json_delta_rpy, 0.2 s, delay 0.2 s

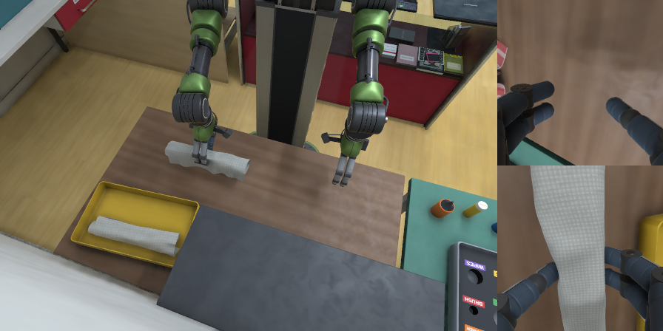R 348 -165 101, 27 0 -96, 96 0 27, 36, tips 0 -27 145, 12 27 147, -12 27 147. L 300 246 97, 44 0 -90, -90 1 -44, 49, tips 0 34 145, 12 -33 146, -12 -33 147. Base. Camera 763 120 902, -45 -16 -88, -29 96 -2

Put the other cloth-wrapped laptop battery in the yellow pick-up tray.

{"right": {"position": {"x": 7.8, "y": -28.0, "z": 0.9}, "rotation": {"roll": -0.2, "pitch": -0.4, "yaw": 0.5}, "grip": 0.17}, "left": {"position": {"x": -0.1, "y": -0.3, "z": 0.1}, "grip": 0.40}}
